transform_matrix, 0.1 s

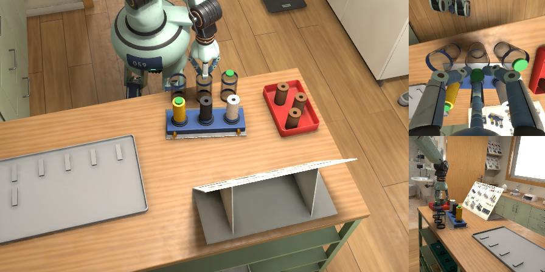R 281 268 153, 0 -1 -100, 36 93 -1, 24, tips 0 -19 146, 18 10 146, -18 10 146. Base. Camera 1308 360 1276, -56 -5 -83, -10 99 1
matrix: -0.933 0.361 0.001 0.281 0.361 0.933 -0.006 0.268 -0.003 -0.005 -1.000 0.153; gripper: 0.024; thumb: 0.000 -0.019 0.146; index: 0.018 0.010 0.146; middle: -0.018 0.010 0.146
base: 0.000 0.000 0.000

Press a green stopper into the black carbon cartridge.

matrix: -0.932 0.362 0.000 0.330 0.362 0.932 -0.007 0.275 -0.002 -0.006 -1.000 0.176; gripper: 0.009; thumb: 0.000 -0.015 0.144; index: 0.013 0.008 0.144; middle: -0.012 0.007 0.144
